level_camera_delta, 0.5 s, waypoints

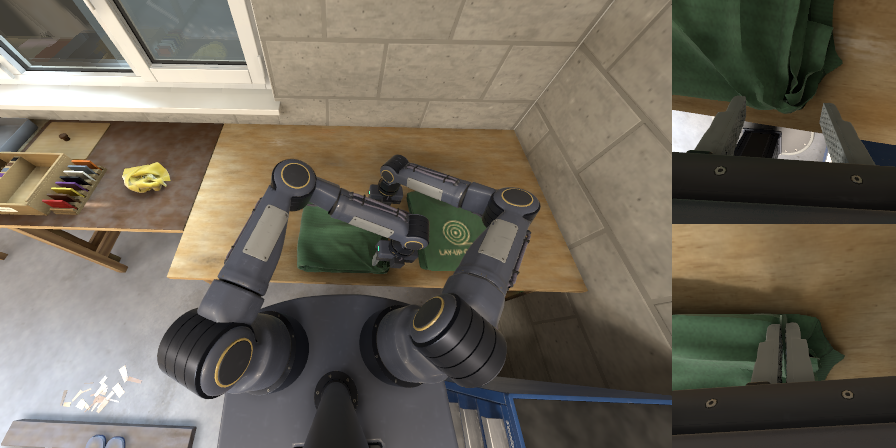R 165 787 499, -5 100 0, 100 5 -3, 4. L 160 755 274, -14 99 1, 99 14 -3, 64. Base. Head -2 61. Camera 1579, 0 88 48, 100 0 0

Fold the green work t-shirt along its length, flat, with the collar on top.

R501502497500500500540 L500501500 B500500500 E500500
